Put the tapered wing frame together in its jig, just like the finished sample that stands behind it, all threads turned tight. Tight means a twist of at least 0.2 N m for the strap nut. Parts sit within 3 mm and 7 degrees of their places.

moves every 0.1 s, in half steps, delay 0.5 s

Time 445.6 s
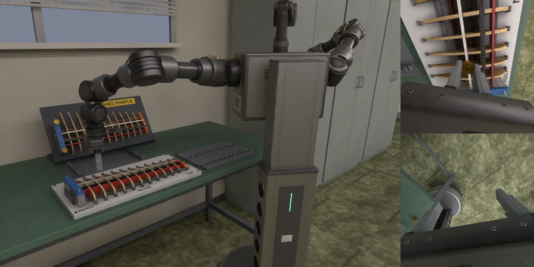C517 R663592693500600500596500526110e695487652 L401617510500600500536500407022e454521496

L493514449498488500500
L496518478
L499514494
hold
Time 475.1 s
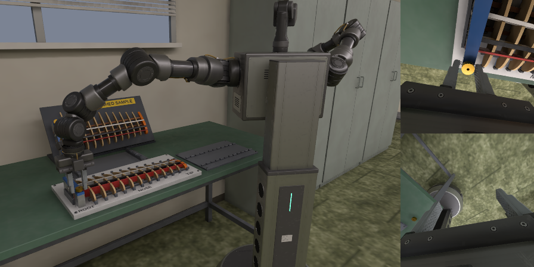C517 R663592693500600500596500526110e695487652 L395621477500600500572500569031e447520503

L500500500500388500500
L500500500498388500500
L500500500498386500500
L500500500500388500500
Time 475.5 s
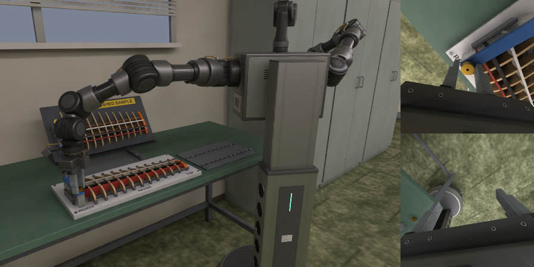C517 R663592693500600500596500526110e695487652 L395622477500600500502500600031e449526501

L502500500500386500500e498512500
L502500500500388500500e500500500
L502500500500388500500e500496500
L500498500500388500500e496500500
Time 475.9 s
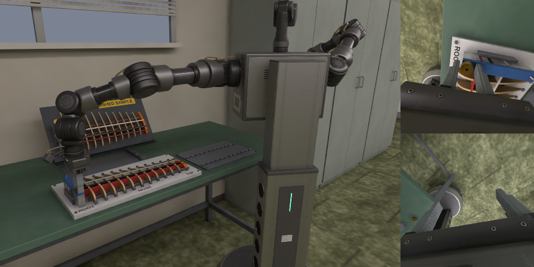C517 R663592693500600500596500526110e695487652 L395622477500600500431500573031e449531500

L498500502500388500500e500500502
L498500500500386500500e496500500
L500498500500386500500e500500500
L502500498498408500500
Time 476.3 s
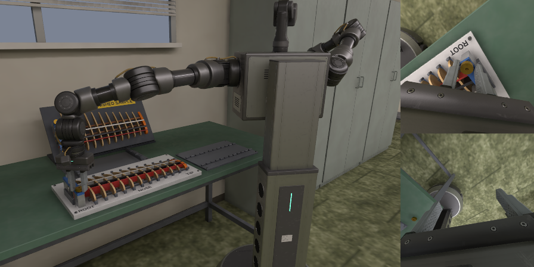C517 R663592693500600500596500526110e695487652 L395622477500600500400500503031e449534500

L502500500500450500500
Le500494498
hold
L500500500500502500469
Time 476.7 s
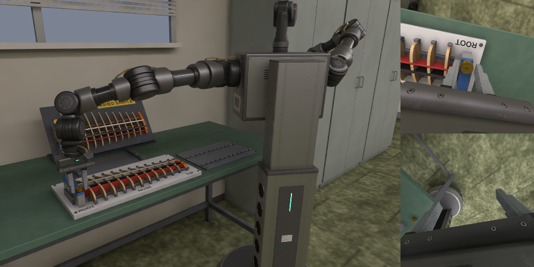C517 R663592693500600500596500526110e695487652 L395622477500600500427500432031e449534501

hold
hold
hold
L500500500498522500500
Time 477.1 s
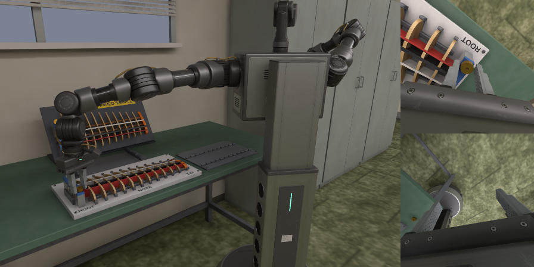C517 R663592693500600500596500526110e695487652 L395622477500600500452500412031e449534500

L500500498498562500500
L500500498500594500500
L498500498500606500500
L498500498500608500500
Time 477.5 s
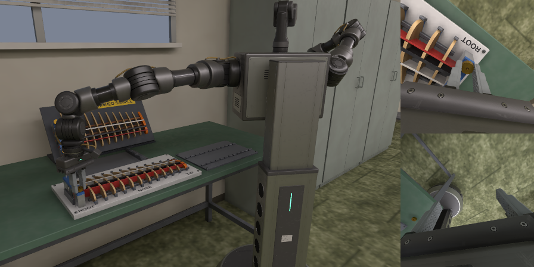C517 R663592693500600500596500526110e695487652 L395622478500600500452500412022e449533500

L498500498500608500500
L498500498500608500500
L498500498500610500500
L496500498500608500500
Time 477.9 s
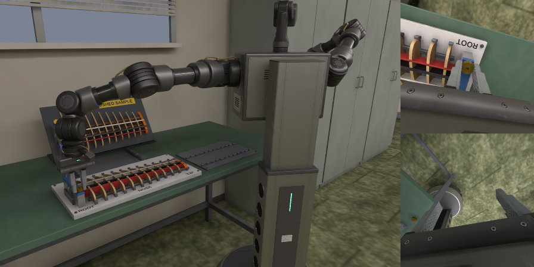C517 R663592693500600500596500526110e695487652 L395622478500600500419500442022e449531500

L496500498500608500500
L496500498498608500500
L496500498498608500500
L496500498500608500500
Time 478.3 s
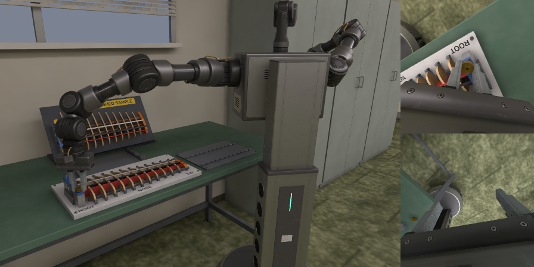C517 R663592693500600500596500526110e695487652 L395622478500600501401500512022e449526501

L496500498500610500500e493486511
L496500498500610500500e495496506
L496500498500608500500e500498502
L496500498500608500500e500502500
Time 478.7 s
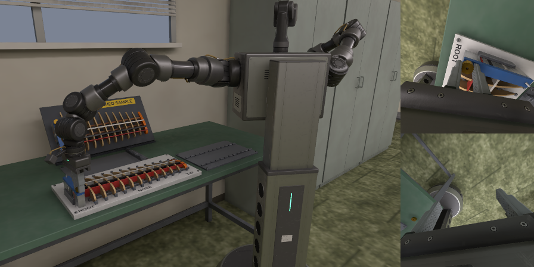C517 R663592693500600500596500526110e695487652 L396622478500600501435500576022e448521503

L496500498500608500500e498502502
L496500500500608500500e500498502
L496500500500610500500e500498502
L496500500500588500500
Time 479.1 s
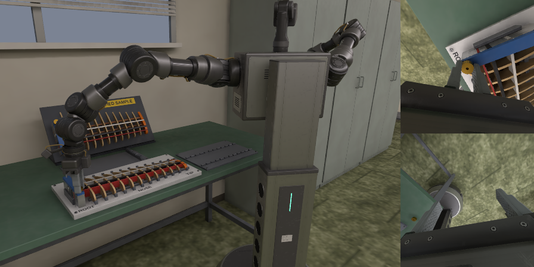C517 R663592693500600500596500526110e695487652 L396622478500600501504499600022e446518505

L496500500500550500500
hold
hold
hold
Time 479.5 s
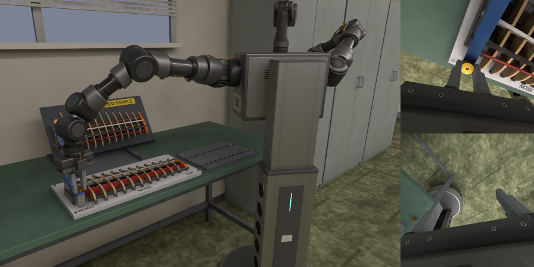C517 R663592693500600500596500526110e695487652 L396622477500600500570500571022e446518505

L496500500500504500514
hold
hold
hold
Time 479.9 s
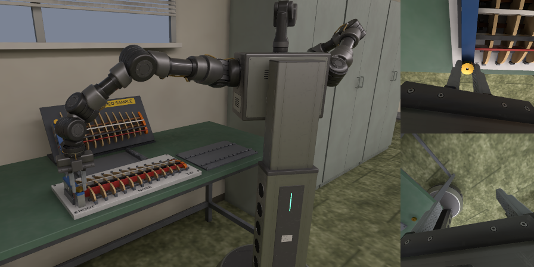C517 R663592693500600500596500526110e695487652 L396622478501600500588499548022e446517506

L500500500
hold
L500494500
L500486500
L500476500
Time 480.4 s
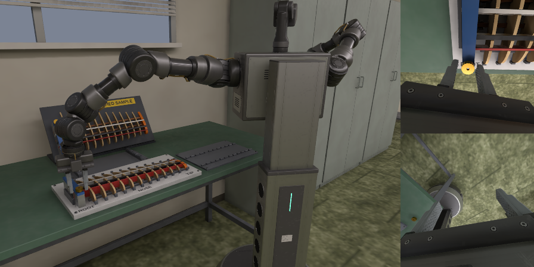C517 R663592693500600500596500526110e695487652 L395622477501600500588500547036e446517506

L500468500
L500468500
L502476500
L502486500500498500500
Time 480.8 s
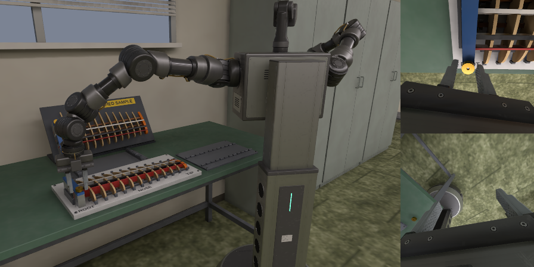C517 R663592693500600500596500526110e695487652 L395621477501600500589500546036e446517506

hold
hold
hold
R500496500 L500496500
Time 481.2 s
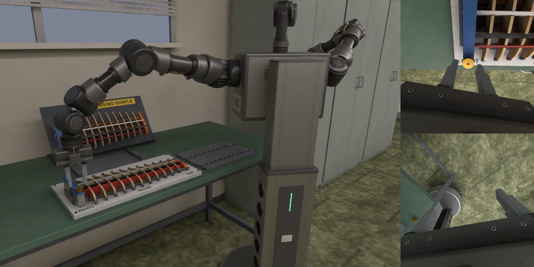C517 R663592693500600500596500526110e695487652 L395615477501600500589500546036e446513506

R500486500e502486500 L500484500e505488494
R500468500e502470500 L500468500e505472494
R500454500e500454500 L500452498e502456496
R502444500e500448496 L500444500e502446500
R500444500e500448496 L500444500e502444500
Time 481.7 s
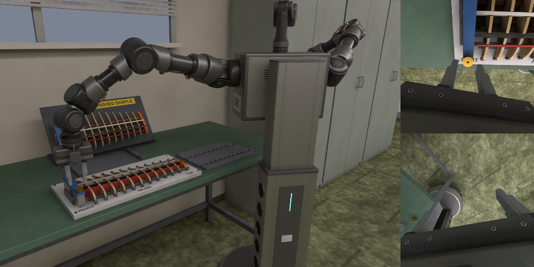C517 R663592693500600500596500526110e695487652 L395614477501600500588500547036e447511506

R500450500e500452498 L500450500e502450500
R500454500e500454500 L500454500e500452500
R500454500e500452500 L500454500e500454500
R500454500e500454500 L500456500e500454498
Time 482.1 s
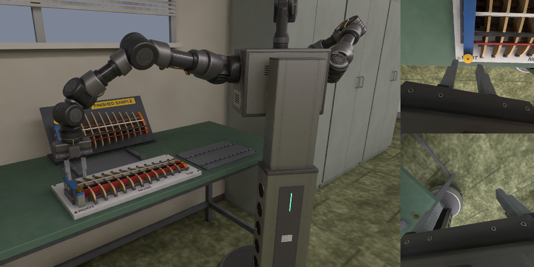C517 R663586693500600500596500526110e695482652 L395608477500600500588500547036e447506506

R500460500e500456502 L500460500e500458498
R502472500e500466504 L500470500e500466498
Le500482498
R500498500
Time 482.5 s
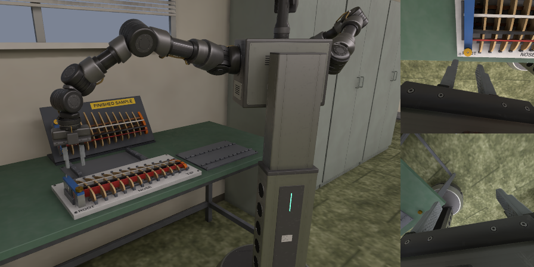C517 R663575693500600500596500526110e695472652 L395598477500600500588500547036e447496506

hold
hold
hold
L502500502500500500510
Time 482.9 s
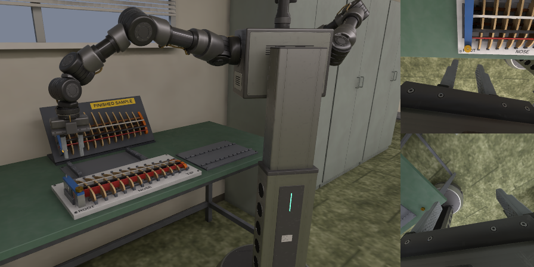C517 R663567693500600500596500526110e695463652 L395590477500600500588500547036e447488506

L505500515500498502500
L507502535500494502500
L511506565500488500500
L517512592500484500500
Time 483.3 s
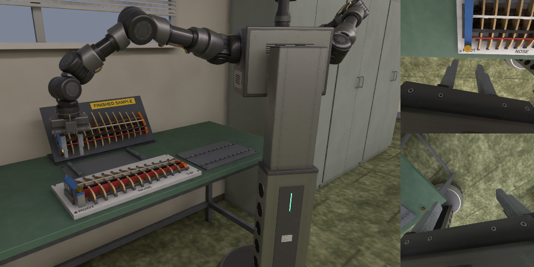C517 R663567693500600500596500526110e695463652 L395590477501600500588500547036e447487506

L523514609500482500500
L525514613500480500500
L527514613502480500500
L529514611502480500500
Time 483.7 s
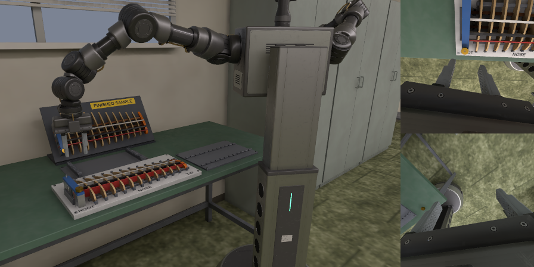C517 R663567693500600500596500526110e695463652 L396590482500600500587500549046e448486506

L531514610500478500500e493504505
L533516610500478500500
L537518612500478500500
L539518611500478500500
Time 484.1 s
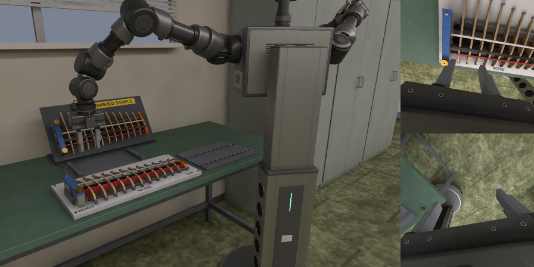C517 R663567693500600500596500526110e695463652 L400593504500600500580501560046e449481507

L543516609500478500500
L547516607502478500500e473526525
L550516604502476500500e471530529
L552518604502476498500e466532537
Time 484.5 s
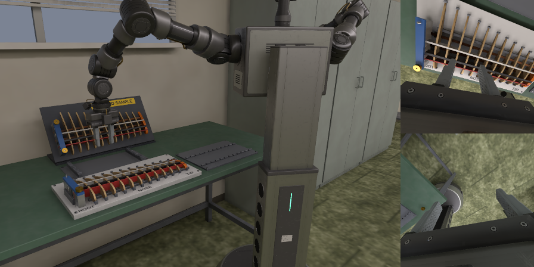C517 R663567693500600500596500526110e695463652 L407596526499600500570501572046e447481508

L554518602500476498500e461534548
L558518600500476500500
R500500500 L563518597500476500500
L567518595500474500500
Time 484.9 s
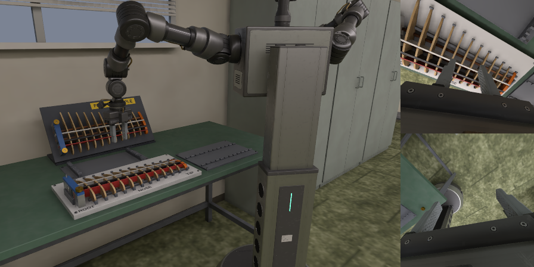C517 R663567693500600500596500526110e695463652 L416599548499600500558501582046e442484513

L571518594500474500500
L573518590500474500500
L578520586500474500500
L580518584500474500500
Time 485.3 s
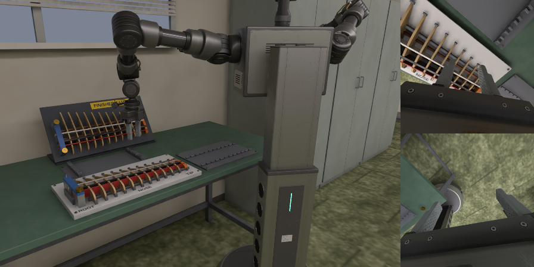C517 R663567693500600500596500526110e695463652 L427603568500600500543500590046e435491522

L584518581500474500500
L589518577500474500500
L593520574502474500500
L594520568502474500500
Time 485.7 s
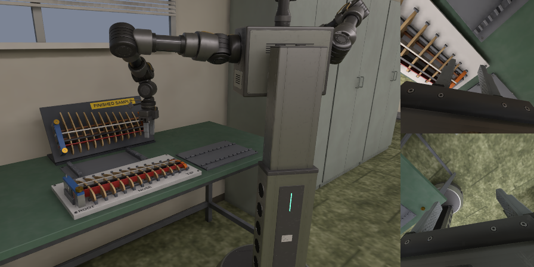C517 R663567693500600500596500526110e695463652 L441606586500600500526500596046e427499538

L596518564500474500500e518560639
L600518562500472500500e531554650
L603518559500472500500e545542655
L607518553500474500500e560528663
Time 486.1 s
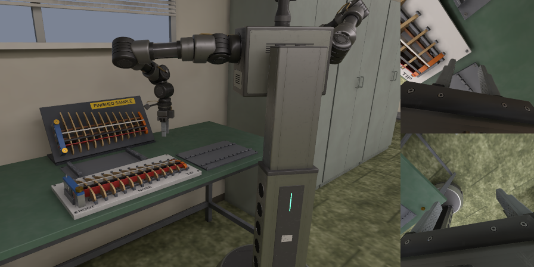C517 R663567693500600500596500526110e695463652 L458610602500600500509500600046e423511560

L608516549500474500500e576508666
L608516545500474500500e592498662
L609518539500474500500e606504645
L611518535500476500500e617502634
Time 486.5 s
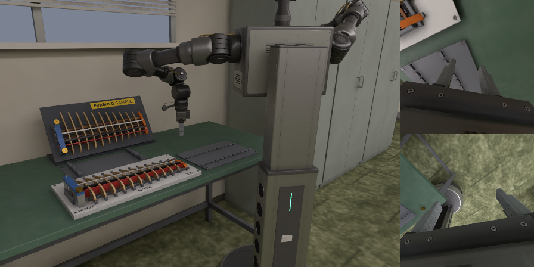C517 R663567693500600500596500526110e695462652 L478614615500600500490500600046e426523587

L613518532500476500500e625510617
L612514529500476500500e625516595
L614516524500476498500e625524573
L617516520500476498500e630512567
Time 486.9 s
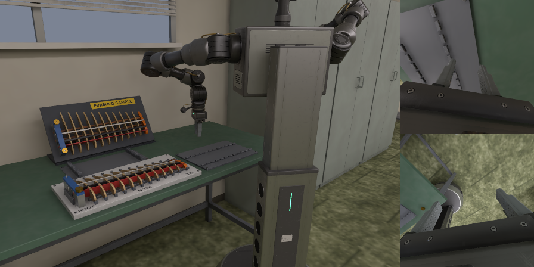C517 R663567693500600500596500526110e695463652 L499618624500600500473500596046e441526619

L617516516500478500500e636502562
L615514514500478500500e630506547
L617514512500478500500e624518531
L616516508500478498500e617522518
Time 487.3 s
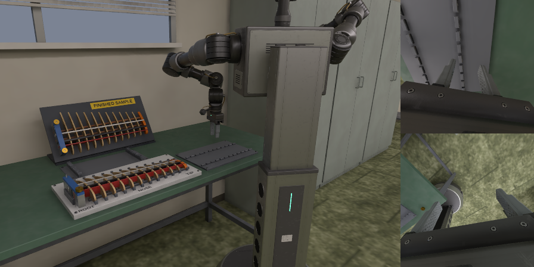C517 R663567693500600500596500526110e695463652 L521621630499600500457500590046e465528643

L618514506500478498500
L616514504500478500500
L614514502502480500500
L613514499502482500500
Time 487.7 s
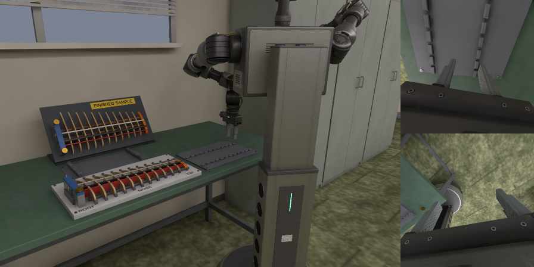C517 R663567693500600500596500526110e695463652 L545625634499600500443500582046e492530655

L599512496500484498500
L581508496500486498500
L555506497500490498500
L534502499502494500500
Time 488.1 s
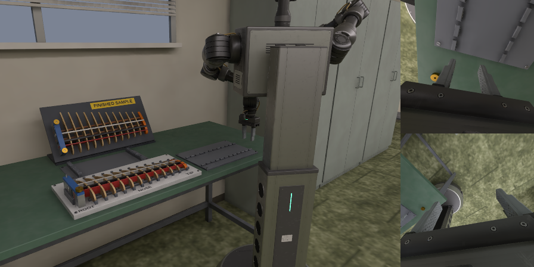C517 R663567693500600500596500526110e695463652 L568628635499600499432500573046e515535657

L514502499
hold
hold
hold
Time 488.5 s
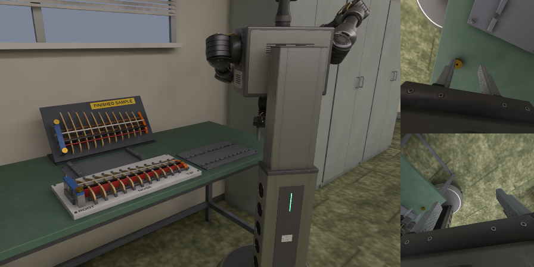C517 R663567693500600500596500526110e695463652 L587630634500600499424500565046e533539655

hold
hold
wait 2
L506510501
L512524499e511510493
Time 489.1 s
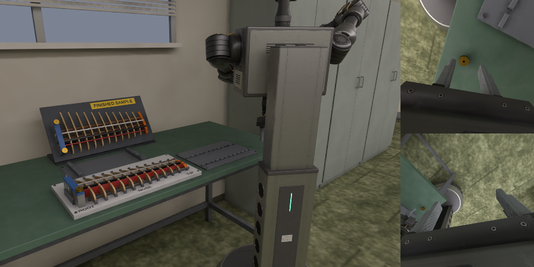C517 R663567693500600500596500526110e695463652 L590630634500600500423500564046e538540653

L512536497e513518489
L508540499e507522489
L502536498e501522490
L500526500
hold
L500504500
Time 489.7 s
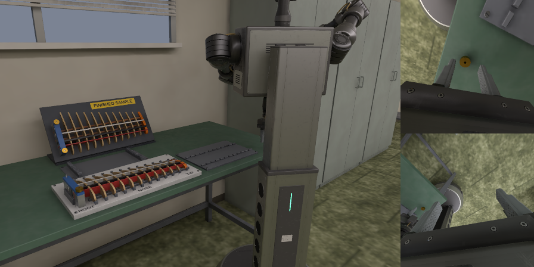C517 R663567693500600500596500526110e695463652 L591634634500600500423500564046e539541653

hold
L500500498500500500460
L500500498500500500460
L500500500500500500460
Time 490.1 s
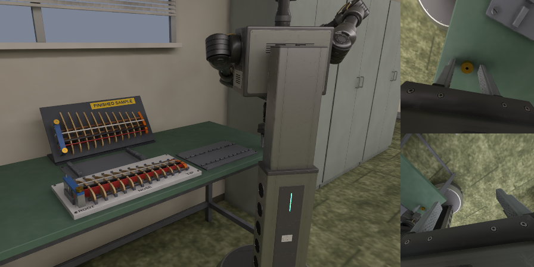C517 R663567693500600500596500526110e695463652 L592640634499600500423500564046e540545651

L500500500500500500471
hold
hold
hold
hold
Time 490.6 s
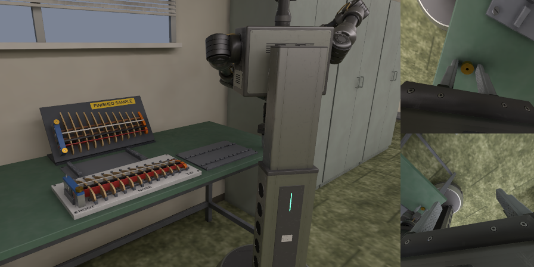C517 R663567693500600500596500526110e695463652 L592640634500600500423500564029e540545650

L498488500
L498474500
L500458502
L500452500
L500458500
L498470500
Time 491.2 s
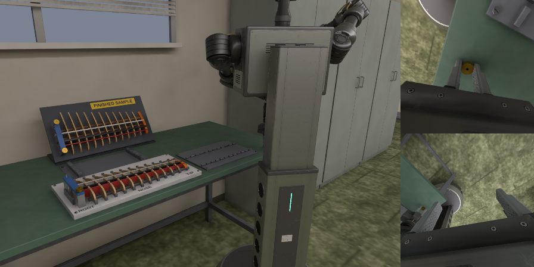C517 R663567693500600500596500526110e695463652 L592640634499600500423500564023e540545650

L500484500
hold
hold
hold
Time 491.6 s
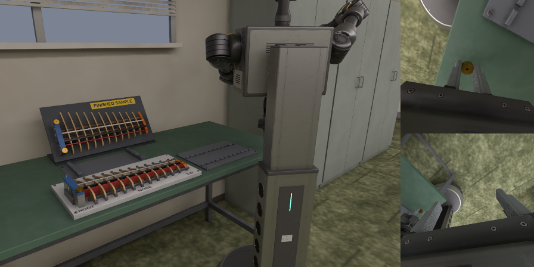C517 R663567693500600500596500526110e695463652 L592632634500600500423500564023e540541652

hold
B500500501
B500500510
B500500527
R496500502 B500500545
L494500501 B500500557
R492498503 B500500562
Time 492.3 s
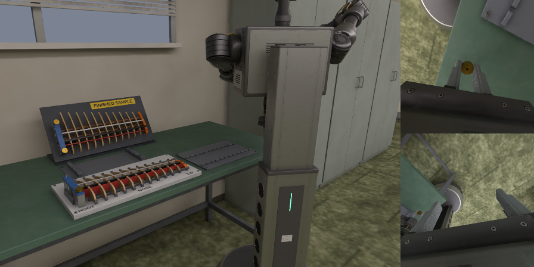C517 R663567693500600500596500526110e695463652 L592629634499600500423500564023e540539653

B500500561
R500498498 B500500553
B500500538
L504498498500500500500 B500500520
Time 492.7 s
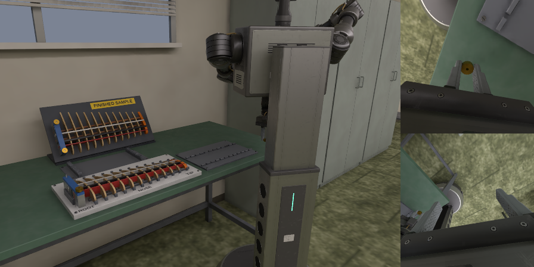C517 R654567698500600500594500533110e688463660 L587629634499600500419499558023e533539650

R506500499
hold
hold
hold
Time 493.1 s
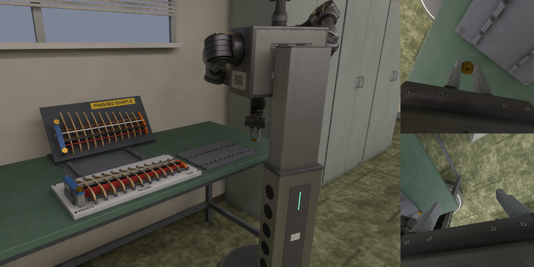C517 R627567709501600500587500549110e669462677 L572629634500600500410500543023e518539640

hold
L483498492500498500500
L465498484500496500500
L437496471e440486500
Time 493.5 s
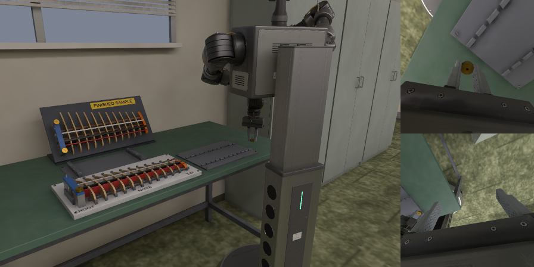C517 R622567710500600500585500552110e665462680 L570629633500600500408500540023e515539637

L411494461500498500500e422472500
L394492451500504500500e406472494
L391492447500508500500e399484484
L389492447498510500500e394490473
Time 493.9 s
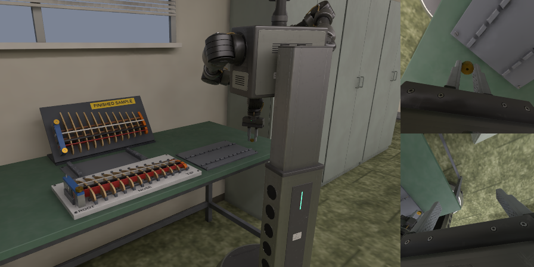C517 R622567710500600500585500552110e665462679 L569629633500600500408500540023e514539637

L393492447e395490467
L393494447500498500500e396492457
L395494445500490500500
L393494443500482500500
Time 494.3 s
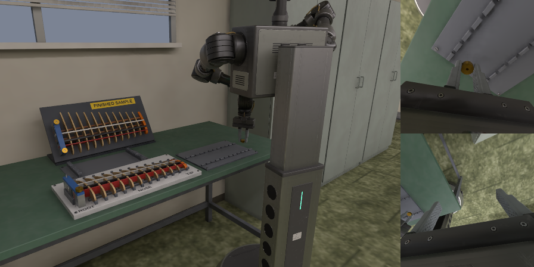C517 R623567710500600500585500552110e665462679 L554628626500600500408500539023e500535637

L393492441500476502500
L395492441500468502500
L399492444498464500500
L407494446498460500500
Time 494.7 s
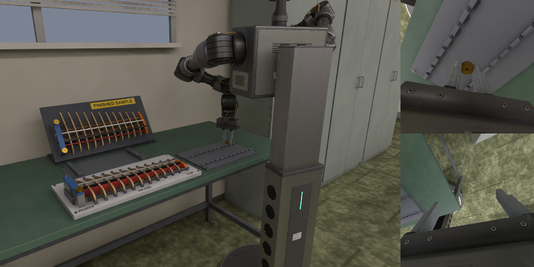C517 R622567710500600500585500552110e665462679 L535627616500600500410500543023e478533630

L416494451500460500500
L426496456500458500500
L432494459500460500500
L436494459500460502500
